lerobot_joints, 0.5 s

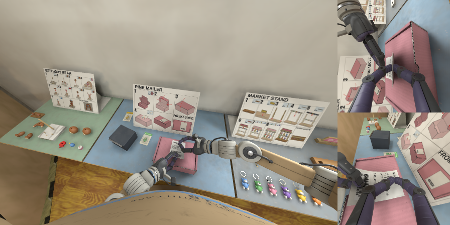R joints 27 39 -65 103 -22 -15 131, 360 -55 114, 35 74 -57, 91 -42 0, 0, tips 0 -5 146, 0 8 146. L joints -12 13 -55 111 14 -33 14, 284 -28 118, 62 -59 -51, -57 11 -82, 0, tips 0 4 146, 0 -8 147. Torso joints 627. Base. Camera 91 1 693, 64 2 -77, 3 -100 0
{"right_j1.pos": 26.9, "right_j2.pos": 39.0, "right_j3.pos": -65.3, "right_j4.pos": 103.0, "right_j5.pos": -22.3, "right_j6.pos": -15.0, "right_j7.pos": 130.5, "right_grip.pos": 0, "right_thumb_x.pos": 0.0, "right_thumb_y.pos": -5.0, "right_thumb_z.pos": 145.7, "right_index_x.pos": 0.0, "right_index_y.pos": 7.9, "right_index_z.pos": 146.5, "left_j1.pos": -12.4, "left_j2.pos": 13.4, "left_j3.pos": -55.0, "left_j4.pos": 110.7, "left_j5.pos": 14.2, "left_j6.pos": -32.5, "left_j7.pos": 14.4, "left_grip.pos": 0, "left_thumb_x.pos": 0.0, "left_thumb_y.pos": 4.0, "left_thumb_z.pos": 145.5, "left_index_x.pos": 0.0, "left_index_y.pos": -7.8, "left_index_z.pos": 146.5, "t1.pos": 627.4, "forward.pos": 0.0, "left.pos": 0.0, "turn_left.pos": 0.0}

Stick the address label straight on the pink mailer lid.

{"right_j1.pos": 26.8, "right_j2.pos": 39.1, "right_j3.pos": -65.3, "right_j4.pos": 103.0, "right_j5.pos": -22.2, "right_j6.pos": -14.9, "right_j7.pos": 130.5, "right_grip.pos": 0, "right_thumb_x.pos": 0.0, "right_thumb_y.pos": -1.9, "right_thumb_z.pos": 144.0, "right_index_x.pos": 0.0, "right_index_y.pos": 4.0, "right_index_z.pos": 144.5, "left_j1.pos": -12.4, "left_j2.pos": 13.7, "left_j3.pos": -54.9, "left_j4.pos": 110.8, "left_j5.pos": 14.1, "left_j6.pos": -32.4, "left_j7.pos": 14.5, "left_grip.pos": 0, "left_thumb_x.pos": 0.0, "left_thumb_y.pos": -5.6, "left_thumb_z.pos": 140.9, "left_index_x.pos": 0.0, "left_index_y.pos": 7.9, "left_index_z.pos": 138.8, "t1.pos": 627.4, "forward.pos": 0.0, "left.pos": 0.0, "turn_left.pos": 0.0}
